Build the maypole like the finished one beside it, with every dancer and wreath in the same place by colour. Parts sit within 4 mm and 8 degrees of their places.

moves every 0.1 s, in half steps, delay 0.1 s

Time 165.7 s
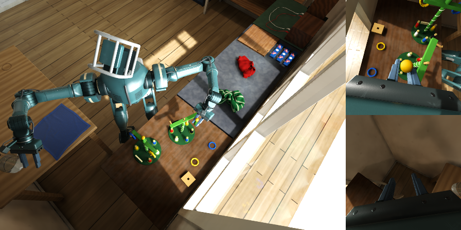C564 R353727290502575433400500498044e315727378 L543768368460583462432501573020e566741462

L456450549501522502500
L462474543501516502500
L475500530501510502500
L489520513
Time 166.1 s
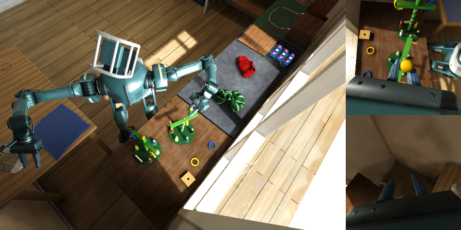C564 R353727290502575433400500498044e315727378 L534758379454583469445500583020e565740465

L496524502
L500514500
hold
hold
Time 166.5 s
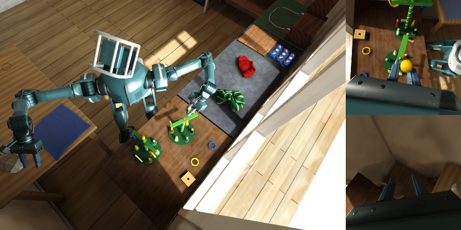C564 R353727290502575433400500498044e315727378 L532761381453583470447500585020e564739468

L492510489497500499500
L481518478
L479520475499500498500
L480520477499500498500
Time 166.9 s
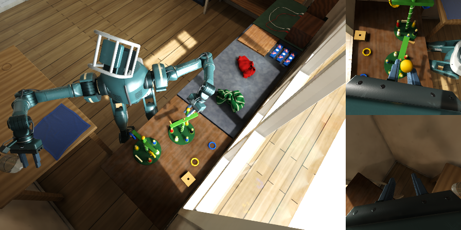C564 R353727290502575433400500498044e315727378 L531763379453583469447501585020e564740467

L487516484
L495514491
L499514498
L500516500
